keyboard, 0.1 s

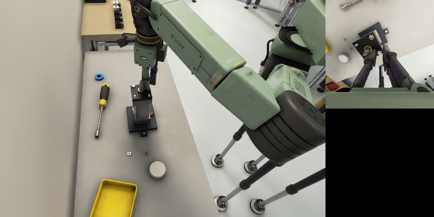R -12 420 439, 0 100 1, 26 -1 97, 16. Base. Camera 584, 6 78 62, 100 -8 0

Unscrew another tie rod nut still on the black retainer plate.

> s1 e13
